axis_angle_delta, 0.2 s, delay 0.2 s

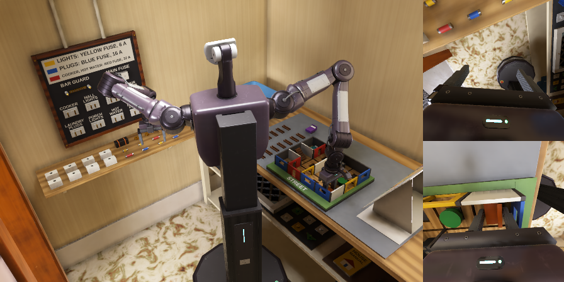R -32 -435 46, 0 0 -100, -42 91 0, 41. L 443 350 151, 0 0 -100, 0 -100 0, 110. Base. Camera -1181 199 1189, 83 -8 -56, -15 -99 -8

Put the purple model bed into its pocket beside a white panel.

right position: 0.1 -0.3 3.9; rotation: 0.04 0.09 1.00 0.3
left position: 0.0 0.0 0.0
base: 0.0 0.0 0.0
